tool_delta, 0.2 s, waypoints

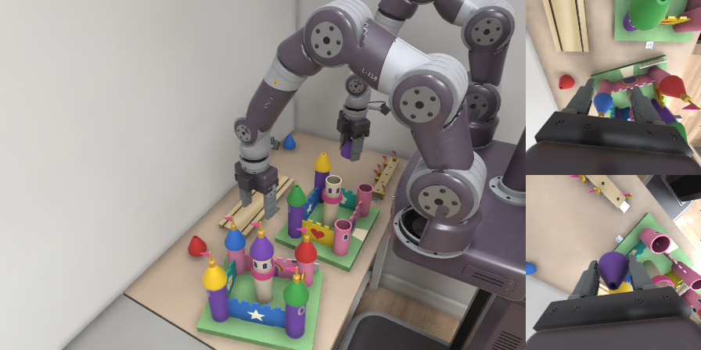R 242 604 932, 0 100 2, 33 2 -94, 51. L -32 595 680, 1 100 -1, 76 -1 -65, 65. Base. Camera 784, -2 59 81, 100 3 0

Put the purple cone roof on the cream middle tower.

R438568455499499499495 L500500500500500500500 B500500500
